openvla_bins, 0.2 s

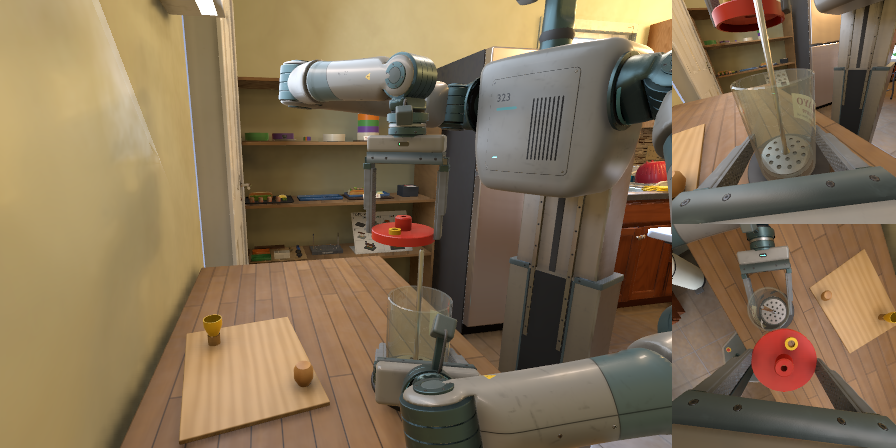R 122 9 655, 0 97 24, -92 -9 38, 111. L 136 220 607, 13 9 99, 99 3 -13, 102. Camera 408, 0 -97 -23

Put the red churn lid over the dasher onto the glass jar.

131 121 97 127 73 116 185 128 128 128 128 128 128 166
